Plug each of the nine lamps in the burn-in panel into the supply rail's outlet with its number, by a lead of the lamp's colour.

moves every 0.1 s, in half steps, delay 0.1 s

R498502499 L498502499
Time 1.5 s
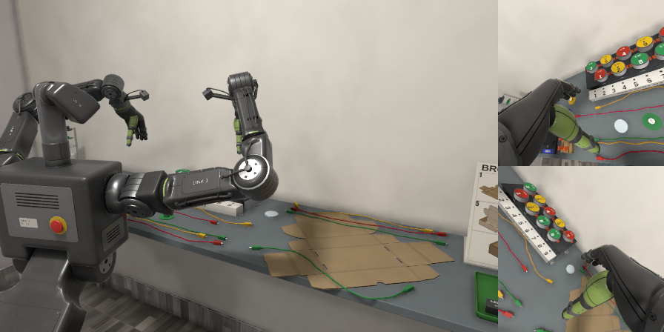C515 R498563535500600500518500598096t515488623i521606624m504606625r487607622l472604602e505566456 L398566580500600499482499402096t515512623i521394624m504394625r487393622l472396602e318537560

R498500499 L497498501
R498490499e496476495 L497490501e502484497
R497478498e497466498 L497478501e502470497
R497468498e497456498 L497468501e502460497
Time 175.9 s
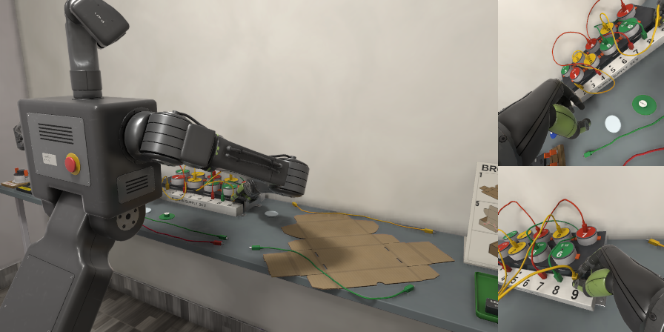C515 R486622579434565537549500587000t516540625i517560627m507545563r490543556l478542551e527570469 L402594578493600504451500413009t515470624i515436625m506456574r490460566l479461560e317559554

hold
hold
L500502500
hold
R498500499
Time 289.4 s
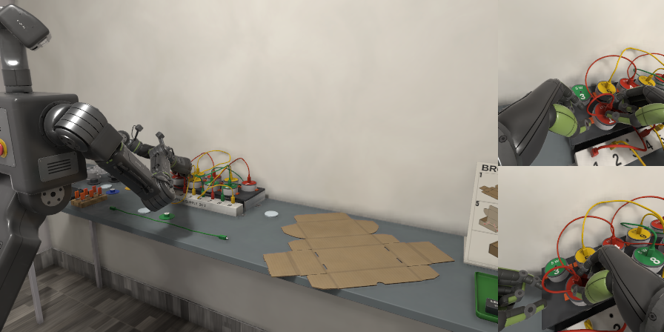C515 R423611634470568567591500541009t515530624i515564625m506544574r490540566l479539559e430597517 L409608641559573466450500413009t515471625i515436626m506456574r490460566l479461559e303549607

L510506492
R501502498 L503502495
L499502497
hold
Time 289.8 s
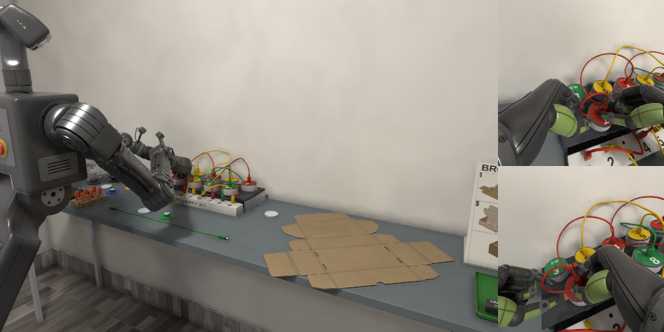C515 R423611634470568567591500541009t515530624i515564625m506544574r490540566l479539560e430597517 L412610639559573466450500413009t515471625i515436626m506456574r490460566l479461559e306549607

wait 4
L499502497
hold
hold
Rt500503500i500498500 Lt499496500i500504500
Rt500505500i500497500 Lt500494500i501506500
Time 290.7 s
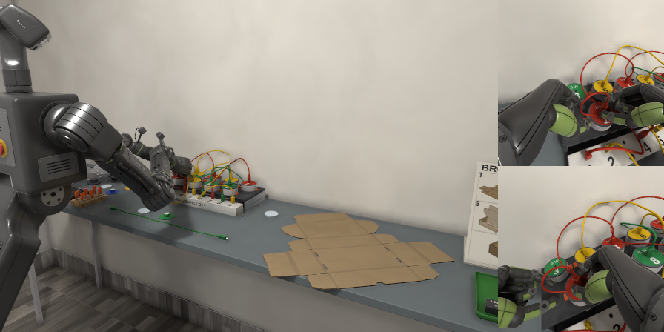C515 R423612634470568567591500541009t515530624i515564625m506544574r490540566l479539560e430597517 L412610639559573466450500413009t515470625i515436626m506456574r490460566l479461559e306549607

Ri500497500 Lt500494500i501506500
Rt500504500i500496500 L499502497t500494500i501506500
Rt500499500 Lt500495500i501506500
Ri501496501 Lt500495500i501506500
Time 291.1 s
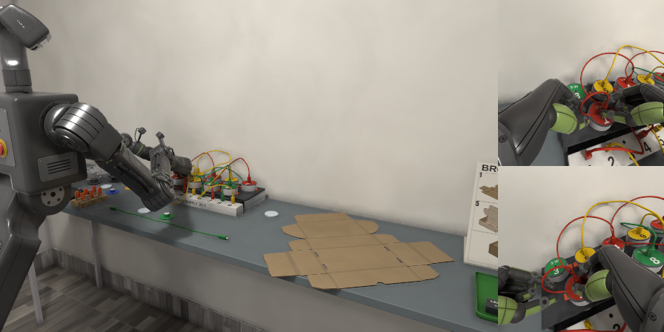C515 R423611634470568567591500541003t515533625i516560625m506544574r490540566l479539560e430597517 L412610639559573466450500413000t515464625i516443626m506456574r490460566l479461559e306549607

Ri501496501 Lt500495500i501506499
Ri501495500 Lt500493499i501507498
Rt500503500i500496499 L500500496t500492499i501507498
Rt500510498i501491497m500500499r500500498l500500499 Lt500495498i500506498
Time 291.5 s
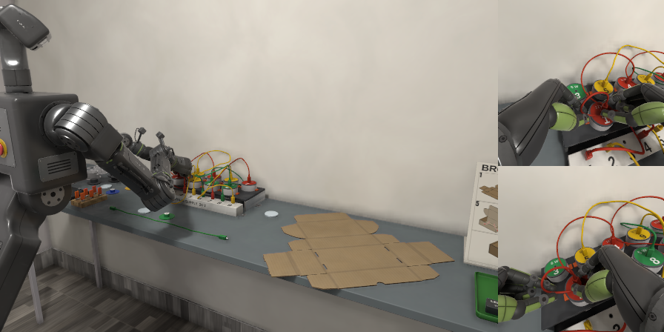C515 R423611634470568567591500541003t515531625i516557626m506544574r490540566l479539560e430597517 L412610640559573466451500413000t515461625i517445626m506456574r490460566l479461559e306549607

Rt501515496i502486495m500500497r500500497l500500497 Lt500490496i501512496m500500498r500500499l500500499
Rt501517495i503484494l501500497 Lt501484494i502518494m501500497r500500497l500500497
Rm500500497r500500497l501501497 Lt502482493i504519493
Rm500500497r500500497l501501497 Lm500500497r500500497
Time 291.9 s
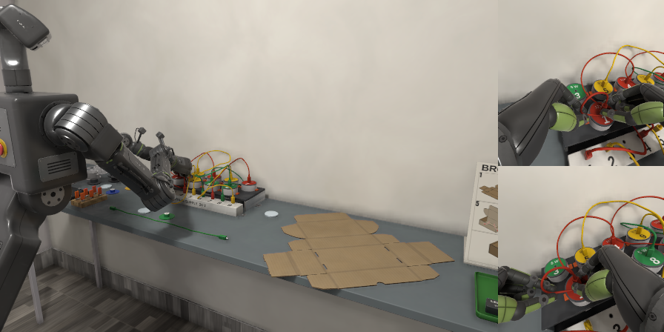C515 R423612634470568567591500541001t515534625i517555626m506544571r490540564l479539557e430597517 L412610639559573466450500413000t515461625i516446626m506456572r490460564l479461557e305549607

Ri502484494m500500497 Lm500500497r500500497l501499498
Rt501516495m500500497r500500497l500500498 Lm500500497l501499498
R501498498m500500497r500500497l500500498 Lm500500497r500500497l501499498
R499494497 Lm500500497r500499497l500500498
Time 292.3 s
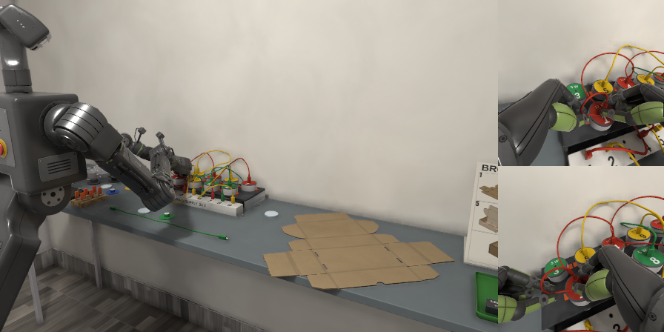C515 R423611634470568567591500541001t515534625i517555626m506544568r490540560l479540554e430597517 L412610639559573466450500413000t515462625i516447626m506456569r490460561l479460555e305549607

R499492497m500500497r500501497l500501498 Lm500500497l500500498
R501488498500500500500 L497500493m500500497r500499497l500500498
R501486498 L496498488m500500497l500499498
R499486497i503483494m500501498r500501499l500501499 L492496486m500499498r500499498
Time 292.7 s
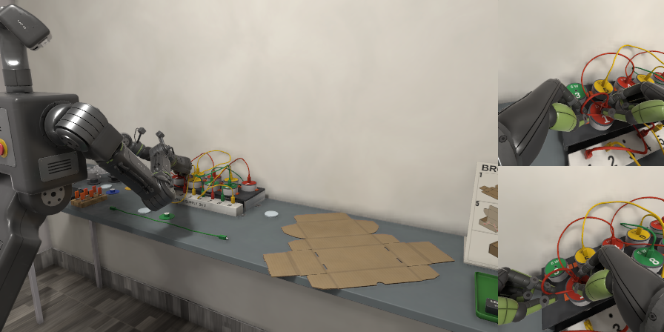C515 R423611634470569566591501541001t513534625i516556626m507544565r490541557l479541552e430597517 L411610639559573466450500413000t515462625i516447626m506456565r490459558l479460552e305549607

R501486498 L490494482m500499498
R502488497 L490496482r500499499l500499499
Rt503517495r499501499 L495498485r500499499e488498500
L498500492
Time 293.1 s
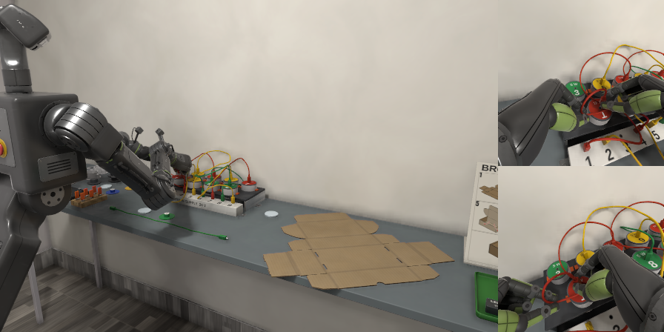C515 R423608634470568567591500541001t513534625i518555626m507545563r490542557l478542551e431597517 L409609637559573467450500413000t515462625i516447626m506455563r490458556l478458551e304545607

Lr499499499
hold
R499502497
Ri501482493r500501500
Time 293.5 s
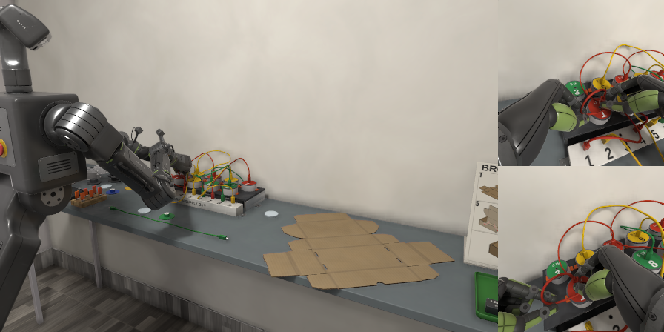C515 R423609634470568566591500541000t512535625i518555627m507545563r490542556l478542551e431597517 L409609636559573466450500413000t515462625i516447626m506455562r490457556l478458551e302547607

hold
R499502497501500503500
R501502498500500507500
R502500497500500512500
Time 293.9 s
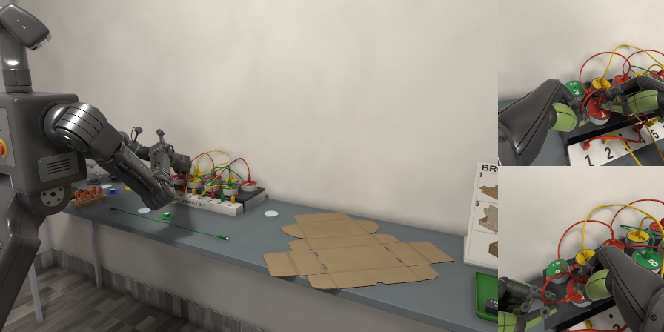C515 R423609634469568567591502541001t512535625i516555626m507545563r490543556l478542551e431597517 L409609636559573466450500413000t515462625i516447626m506455562r489457556l478458551e302547607

R502500497499500513500
R502500497499500516500
R502500497499500513500
R500502496500500507500
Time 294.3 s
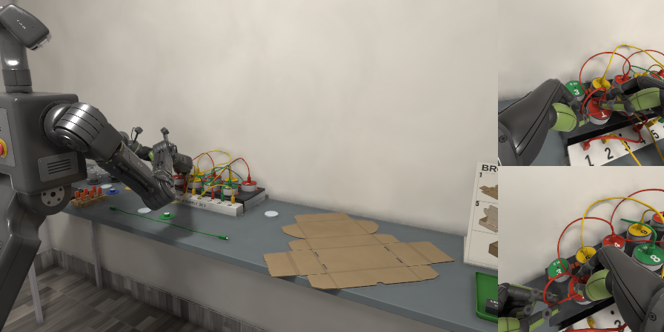C515 R423609634461565566590512541001t512534625i516555626m507545563r490543556l478542551e431597517 L409609636559573466450500413000t515462625i516447626m506455562r489457556l478458551e302547607

R500502496501500503500
hold
R501500498
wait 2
R502502501
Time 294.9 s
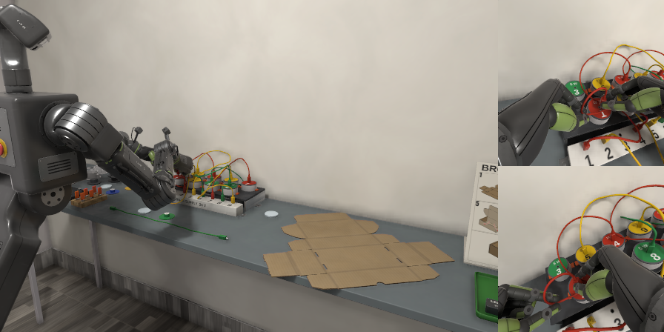C515 R423609633460564566590514541001t512534625i516555626m507545563r490543556l478542551e431597517 L409609636559573466450500413000t515462625i516447626m506455562r489457556l478458551e302547607

R503504502
R502506501
R501506498
R501508498499500502500
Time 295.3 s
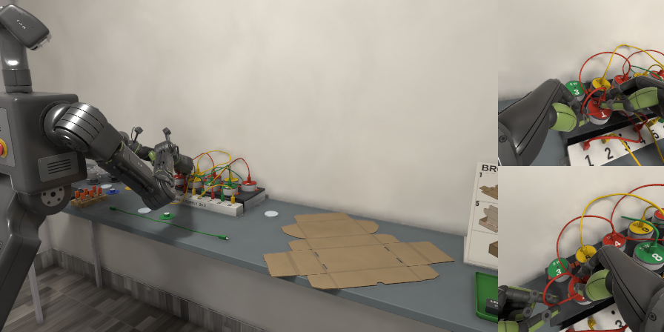C515 R423609634460564566590514541001t512534625i516555626m507545563r490543556l478542551e431597517 L409609636559573466450500413000t515462625i516447626m506455562r489457556l478458551e302547607

R501510498
hold
hold
hold
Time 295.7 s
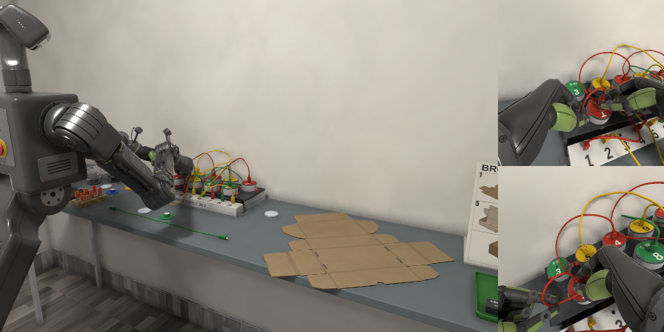C515 R423610634460564566590515541001t513534625i516555626m507545563r490543556l478542551e431597517 L409609636559573466450500413000t515462625i516447626m506455562r489457556l478458551e302547607

R499510494512498496500t505525490i505475488e508506486
R499514490521496492500t506532486i507468483
R497520489516492489500t506533485i507467483
R497528493509490489500 L500500496
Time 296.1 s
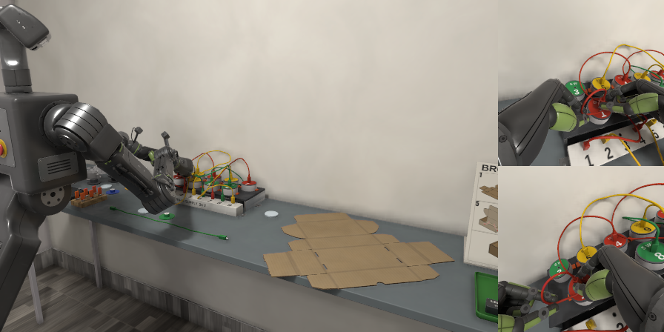C515 R423611634460559571589507544000t513534625i516554626m507545563r490543556l478542551e432599514 L409609636559573466450500413000t515462625i516447626m506455562r489457556l478458551e302547607

R496536495506490490500
R498542496505492489500
R498540496
R499536497494500499500
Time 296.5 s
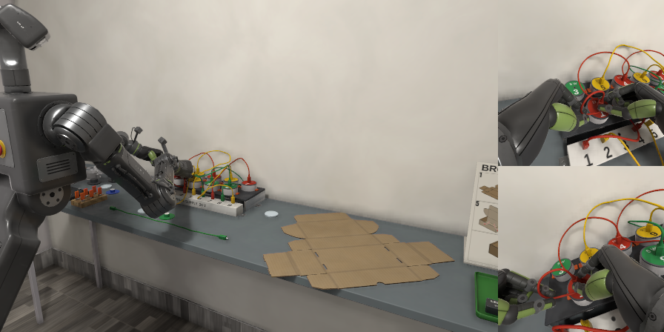C515 R423612633460556573586496550000t515535625i516555626m507545563r490543556l478542551e432600511 L409609636559573467450501413000t515462625i516447626m506455562r489457556l478458551e303547607

R501522498487508509500
R504510498485514517500
R501508498490510512500
hold
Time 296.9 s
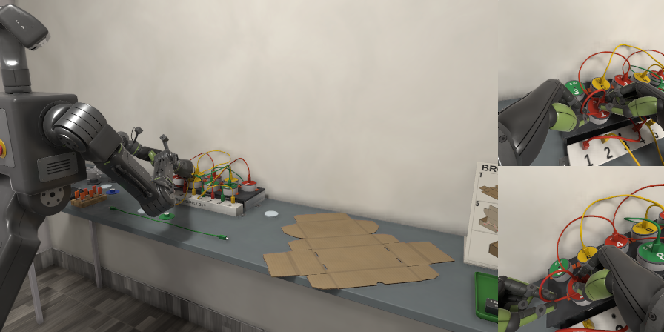C515 R423611634461558572589505545000t514535625i516555626m507545563r490543556l478542551e431600512 L409609636559573466450500413000t515462625i516447626m506455562r489457556l478458551e303547607

hold
R499502497
R497496501499500502500t504524490i505476488m500500502r500499502l500499501
R496494502t502508497i501494496m500499503r501496504l500499503
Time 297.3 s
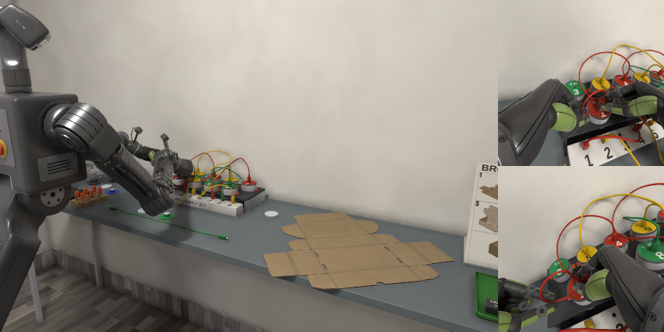C515 R423611634460558571589506545000t513535625i516555626m507545563r490543556l478542551e431600513 L409609636559573466450500413000t515462625i516447626m506455562r489457556l478458551e302547607

R496494502503500499500t502496500i499507499m500499509r500498508l501497506
R497490501504500498500t503495500i499509499m500499508r500499507l501498507
R499484497503500495500t503494500i499509499
R500486496504500493500i499505500m500499503r500500502
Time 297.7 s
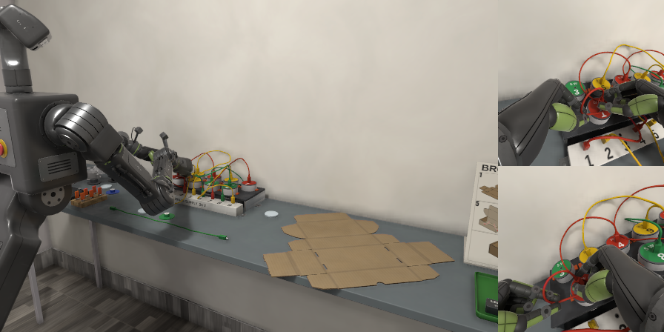C515 R423609634461558572589505545006t515532624i515561625m507544572r490540564l479539558e431600513 L409609636559573466450500413000t515462625i516447626m506455562r489457556l478458551e302547607

R499492497503500495500t500499500i500501500m500500502r500500502l500500501
R499498497502500497500r500500501l500500501
R501498498501500498500
hold
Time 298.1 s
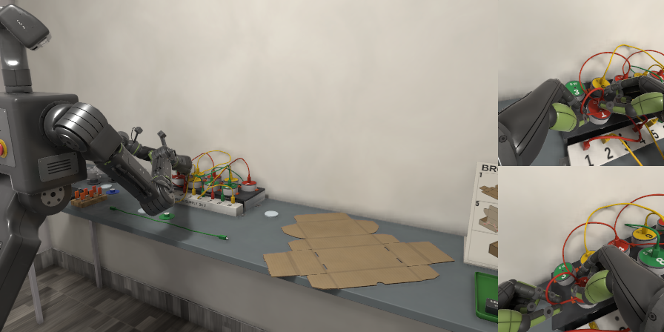C515 R423607634463558573589501545009t515529624i515564625m507544574r490540566l479539559e431600513 L409609636559573466450500413000t515462625i516447626m506455562r489457556l478458551e302547607

hold
R499502502t500505500i500497500
R498502503
R498500503i500497500
Rt499504500i500496500
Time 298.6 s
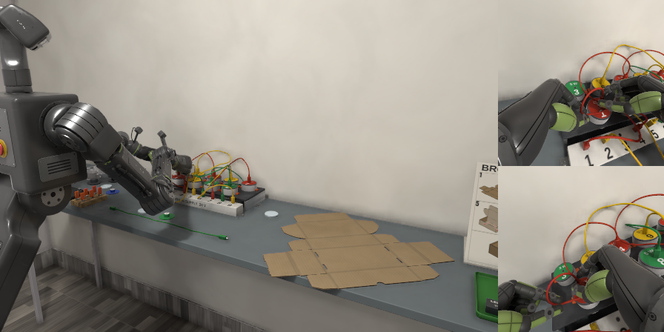C515 R422607635463558573589501545005t515533624i515562625m507544574r490540566l479539560e430600514 L409609636559573466450500413000t515462625i516447626m506455562r489457556l478458551e302547607

Rt499504500
Rt500504500i501496500
R503502492t500505500i500496500
R505506489501498498500t500505500i500496500
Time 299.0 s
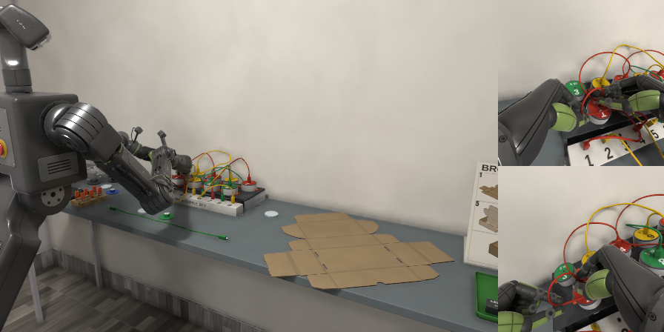C515 R422607635463558573589501545000t515537624i516558625m507544574r490540566l479539560e430599514 L409609636559573466450500413000t515462625i516447626m506455562r489457556l478458551e302547607

R505512492503494495500t500501500i500499500
R504520493505492492500t500507498i501493498m500500499r500500499l500500499e517496492
R505526496505492489500t500514495i502487495m500500497r500500497l501500498
R505530496502494489500t500519493i503482493l501500497
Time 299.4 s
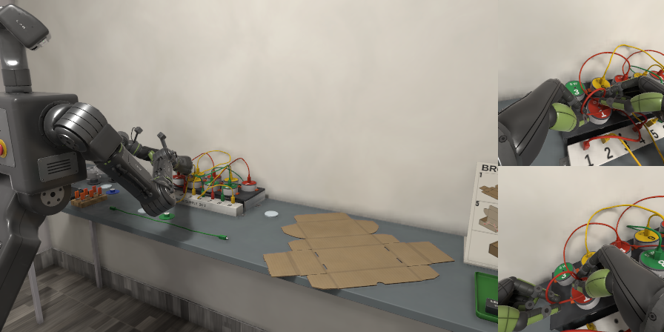C515 R423608634462557573588496548000t517539625i516557626m507544574r490540566l478539559e432600512 L409609636559573466450500413000t515462625i516447626m506455562r489457556l478458551e302547607

R503528495500496493500m500500497r500500497
Rt498518493m500500497r500500497l501501497
Rm500500497r500500497
hold
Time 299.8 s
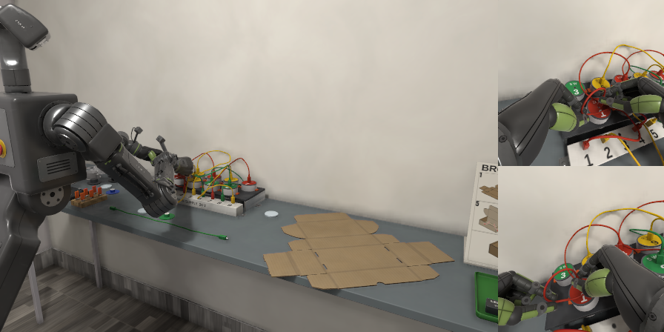C515 R423609634462556574585490551000t520541624i516557625m507544570r490540562l479539556e433600511 L409609636559573466450500413000t515462625i516447626m506455562r489457556l478458551e303547607

R500526496t498519492i504480492m500500497r500500497l500500498
R499528494497500498500t498520491i504478491m500500497l500500498
R498530492498498496500t497521491m500500497r500501497l500500498
R500532493499496494500m500500497l500501498
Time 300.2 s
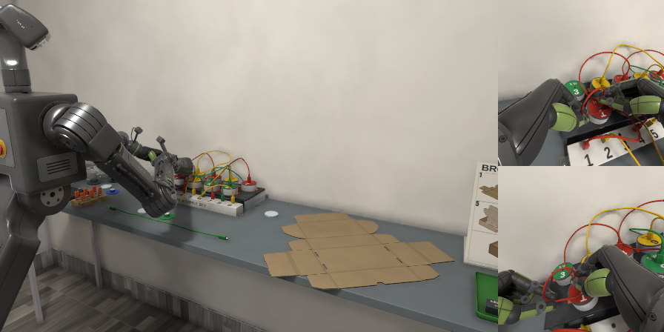C515 R423609634463556574585490551000t523542624i521557626m507544567r490540559l479540553e433600510 L409609636559573466450500413000t515462625i516447626m506455562r489457556l478458551e303547607

R498542492498494492500
R499552490499492490500i503476490m500501498r500501499
R499556490499492490500
R499558490r499501499l500501499
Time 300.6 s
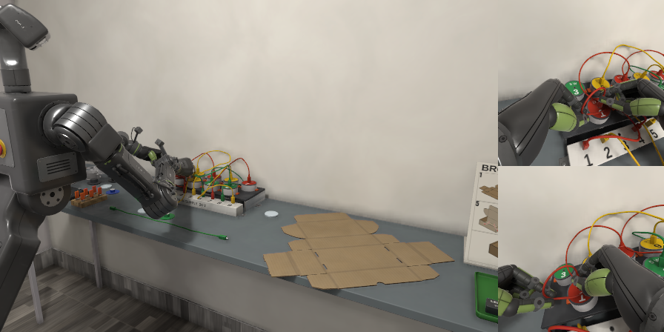C515 R423610634462555575582482555000t522545623i517559627m507544564r490541557l479541552e434601509 L409609636559573466450500413000t515462625i516447626m506455562r489457556l478458551e303547607

hold
hold
R497554493487502501500
R497544493483508508500
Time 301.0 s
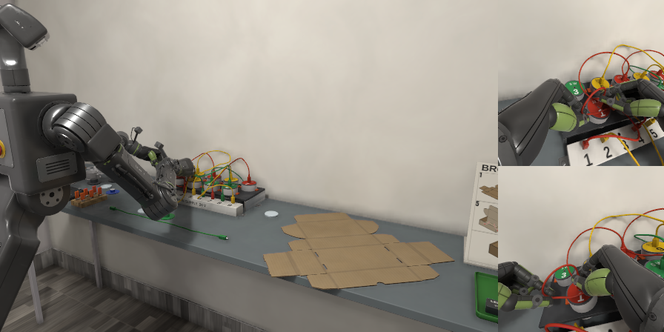C515 R423610634462554576580478556000t523546623i515560627m507545563r490542556l478542551e434601508 L409609635559573467450501413000t515462625i516447626m506455562r489457556l478458551e303547607

R498532496480512516500
R496520500480516521500
R496510500483516520500
R495510497487508513500
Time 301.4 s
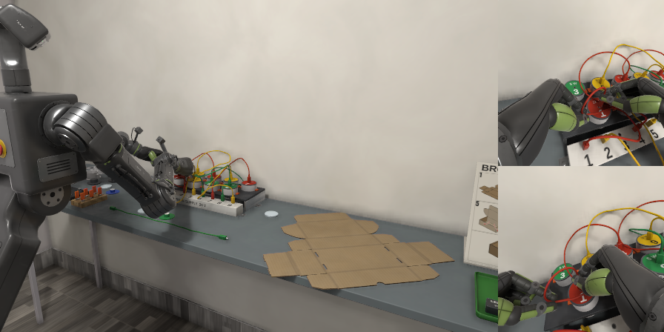C515 R423609634463556574587492549000t522546623i516559626m507545563r490542556l478542551e432601511 L409609636559573466450500413000t515462625i516447626m506455562r489457556l478458551e303547607

R496512495494502506500
hold
hold
R491512492
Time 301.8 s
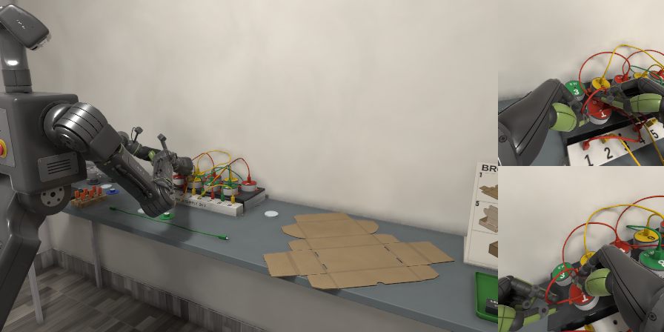C515 R423609634463557574588496547000t521545623i516559626m507545563r490542556l478542551e431600512 L409609636559573466450500413000t515462625i516447626m506455562r489457556l478458551e302547607

R486512489t496515493i504477490r500501499
R486516492499498497500i504477491
R492522495499494494500t497514494i504478491e509496496
R496526495501492491500e515496495
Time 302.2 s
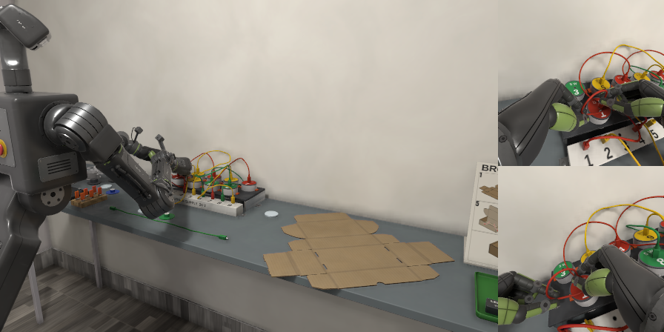C515 R422609633463557574587494548000t521544623i521558626m507545563r490543556l478542551e431601511 L409609636559573466450500413000t515462625i516447626m506455562r489457556l478458551e302547607

R503530495504492490500i496481492
R505526496501496494500i491485493
hold
Rt496514494i498482492
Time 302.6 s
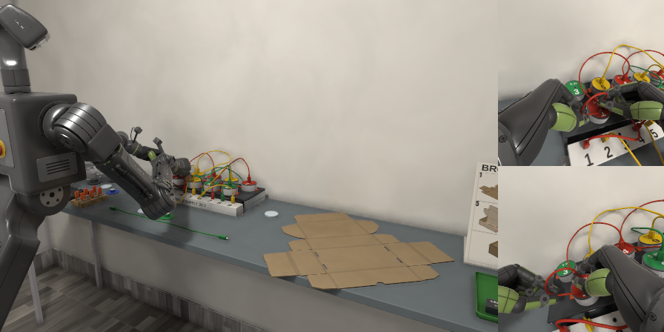C515 R421609633462555574584488552000t520544623i519556626m507545563r490543556l478542551e433601509 L409609636559573467451501413000t515462625i516447626m506455562r489457556l478458551e302547607

hold
Rt499515493i503481492
R504540493494500499500t499517493i504480492
R505542492495498497500t499517492
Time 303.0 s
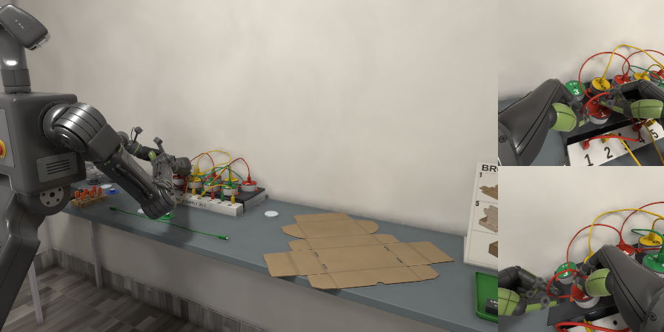C515 R421609633462555574584487552000t520545623i519554625m507545563r490543556l478542551e433601510 L409609636559573466450500413000t515462625i516447626m506455562r489457556l478458551e303547607

R509544494497496493500i500480491
R510554492495496492500
R511558490495496492500
R513560491494498494500
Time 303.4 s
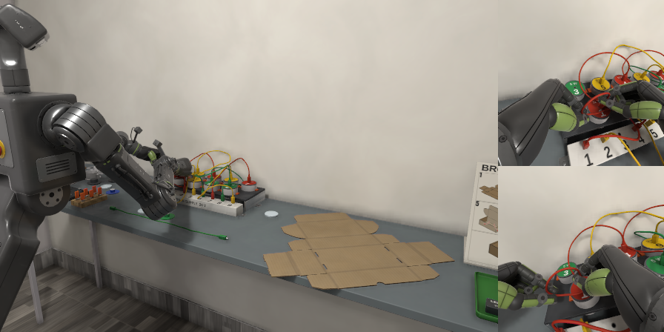C515 R421610633462554575581481555000t522548622i519553625m507545563r490543556l478542551e434601509 L409609636560573467451501413000t515462625i516447626m506455562r489457556l478458551e303547607

R513558494492500495500
R513558494
hold
R511556493t494512495
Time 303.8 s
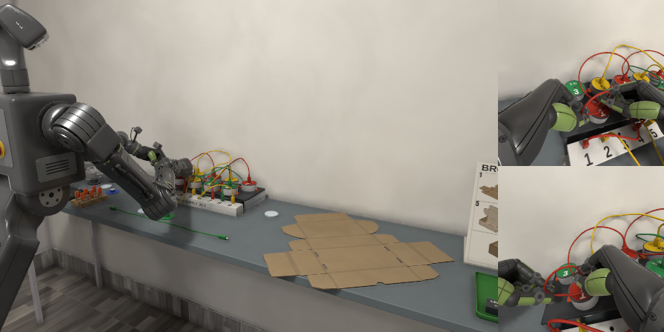C515 R422610633462554575579477556000t524550621i519554625m507545563r490543556l478542551e434601508 L409609635560573467451501413000t515462625i516447626m506455562r489457556l478458551e303547607

R510556492
hold
R504546493486508508500
R503532495482514517500
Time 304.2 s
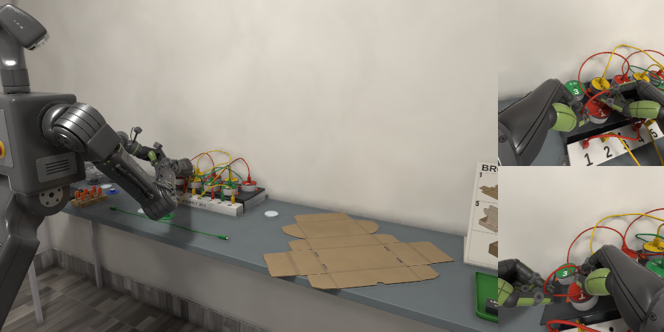C515 R422610633462554575580478556000t525551621i519556626m507545563r490543556l478542551e434601508 L409609635559573467450501413000t515462625i516447626m506455562r489457556l478458551e303547607

R500520496480516521500
R498508496482516522500
R498506496488512516500
hold
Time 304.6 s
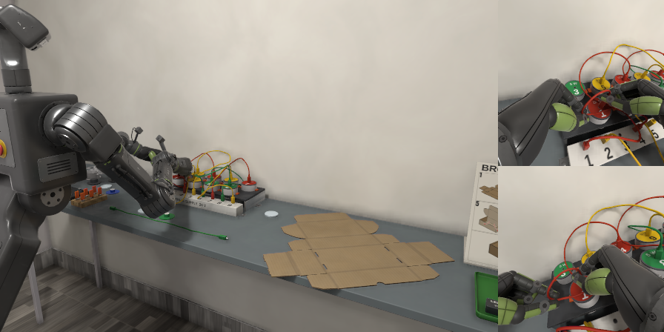C515 R422609634462556574587495548000t524550621i518555625m507545563r490543556l478542551e432601511 L409609636559573466450500413000t515462625i516447626m506455562r489457556l478458551e303547607

hold
hold
R500504496t495512494
R501498498500500500500t493506497i501484493m500500501r500500501l500500501
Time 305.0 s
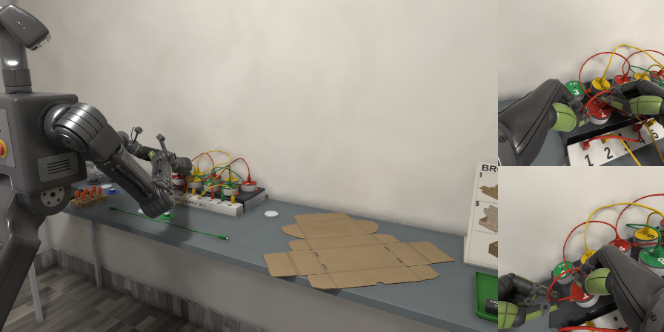C515 R422609634463557573588497547000t524550621i518555625m507545563r490543556l478542551e431601512 L409609636559573466450500413000t515462625i516447626m506455562r489457556l478458551e302547607

R501498498t491493500i499496497m500499506r500498506l501498505
R499498497499500502500t491483503i499507500m499499510r500498505l501497506
R501498498489506498500t492481503i499510501r500498508l501498507
R503494499478510493500e503472537
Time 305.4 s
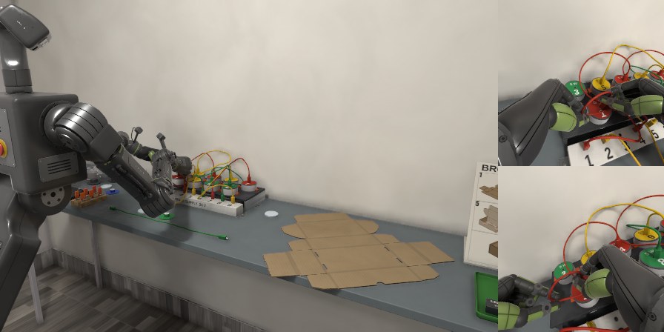C515 R422608634463558573588498547000t518540623i517556624m506544570r490541561l479539556e431601512 L409609636559573466450500413000t515462625i516447626m506455562r489457556l478458551e302547607

R502492501472512492500t498493501i498507501m500500503r500500504
R503492502474512493500r500500502l500500501
R499496502484506495500i500501500l500500501
hold
